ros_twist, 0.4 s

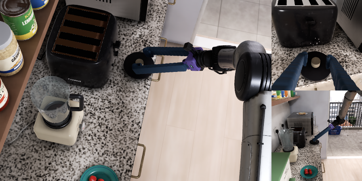R 409 -885 70, 70 -23 -68, -31 -95 0, 68. Camera 349 -34 1478, 4 -45 -89, -98 -20 6

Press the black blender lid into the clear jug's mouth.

twist: {linear: {x: 0.024, y: -0.008, z: -0.037}, angular: {x: 0.01, y: 0.00, z: 0.00}}
gripper: {position: 0.065}
